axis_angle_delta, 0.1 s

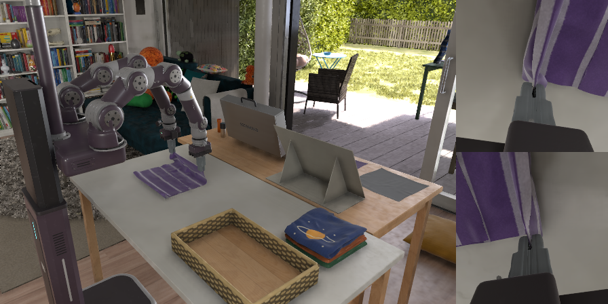R 501 -136 881, 4 0 -100, 100 0 4, 3. L 511 141 880, 4 -1 -100, -100 0 -4, 2. Base. Camera -389 -1432 1602, 58 72 -38, 78 -63 0

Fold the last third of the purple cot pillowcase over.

right position: -1.9 0.0 1.7; rotation: -0.14 -0.99 -0.01 1.0; gripper: 0.1
left position: -1.9 0.0 1.8; rotation: -0.13 -0.98 0.14 0.7; gripper: 0.4
base: 0.0 0.0 0.0
